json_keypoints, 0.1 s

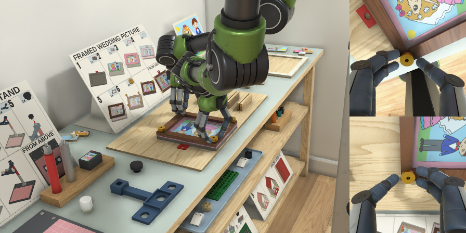R 514 -252 54, -1 2 -100, -11 99 2, 29, tips 0 -24 146, 12 23 147, -12 22 146. L 328 -112 55, -1 2 -100, -55 -83 -1, 29, tips 0 23 145, 12 -22 146, -12 -22 147. Base. Camera -178 919 684, 47 -76 -44, -87 -49 -8
{"right": {"points": [515.8, -254.4, 174.1, 516.9, -276.7, 53.6, 511.4, -227.9, 54.6], "thumb": [0.0, -24.1, 145.9], "index": [11.5, 22.6, 146.8], "middle": [-11.5, 21.7, 146.1]}, "left": {"points": [329.2, -114.5, 174.6, 315.0, -132.7, 54.3, 341.8, -92.2, 54.9], "thumb": [0.0, 23.4, 145.1], "index": [11.5, -22.2, 146.4], "middle": [-11.5, -22.4, 146.7]}, "base": [0.0, 0.0, 0.000]}

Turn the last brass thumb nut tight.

{"right": {"points": [516.0, -252.9, 174.3, 532.4, -269.7, 54.2, 498.8, -234.3, 54.5], "thumb": [0.0, -24.0, 145.9], "index": [11.5, 22.7, 146.8], "middle": [-11.5, 21.3, 146.1]}, "left": {"points": [329.3, -113.3, 174.1, 330.6, -136.9, 54.0, 327.7, -88.9, 54.2], "thumb": [0.0, 22.6, 145.1], "index": [11.5, -21.9, 146.3], "middle": [-11.5, -22.0, 146.6]}, "base": [0.0, -0.2, 0.000]}
